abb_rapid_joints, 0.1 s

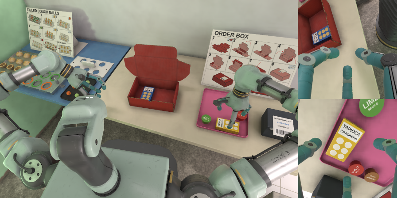R joints 121 60 -124 106 131 -95 78, 456 -363 882, -1 0 -100, 99 -15 -1, 99, tips 0 -57 147, 50 29 147, -50 29 147. L joints 117 68 -110 109 153 -75 55, 444 237 974, 7 -66 -75, -100 -4 -5, 34, tips 0 25 147, 22 -12 146, -22 -12 146. Torso joints 249. Base. Camera -82 -161 1593, 62 19 -76, 20 -98 -8
T_ROB_R: MoveAbsJ [120.9,59.6,-124.4,106.0,131.4,-95.1,77.9], vmax, fine, tool0;
T_ROB_R: g_MoveTo 99.4;
T_ROB_R: Set_thumb [0.0,-57.5,146.9];
T_ROB_R: Set_index [49.9,29.3,146.6];
T_ROB_R: Set_middle [-50.2,28.5,147.1];
T_ROB_L: MoveAbsJ [116.7,68.0,-109.7,108.8,152.9,-74.9,54.6], vmax, fine, tool0;
T_ROB_L: g_MoveTo 33.9;
T_ROB_L: Set_thumb [0.0,25.1,146.9];
T_ROB_L: Set_index [21.5,-12.4,146.4];
T_ROB_L: Set_middle [-21.5,-12.4,146.4];
Set_torso [249.5];
Set_base [0.0,0.0,0.0];

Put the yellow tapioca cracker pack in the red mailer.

T_ROB_R: MoveAbsJ [115.8,60.2,-124.0,106.8,125.6,-90.3,77.0], vmax, fine, tool0;
T_ROB_R: g_MoveTo 99.0;
T_ROB_R: Set_thumb [0.0,-57.6,146.9];
T_ROB_R: Set_index [50.3,29.1,146.6];
T_ROB_R: Set_middle [-49.9,28.2,147.1];
T_ROB_L: MoveAbsJ [116.7,68.0,-109.7,108.9,152.9,-74.9,54.6], vmax, fine, tool0;
T_ROB_L: g_MoveTo 34.4;
T_ROB_L: Set_thumb [0.0,25.3,146.9];
T_ROB_L: Set_index [22.1,-12.3,146.8];
T_ROB_L: Set_middle [-22.1,-12.2,146.8];
Set_base [0.0,-0.1,0.0];
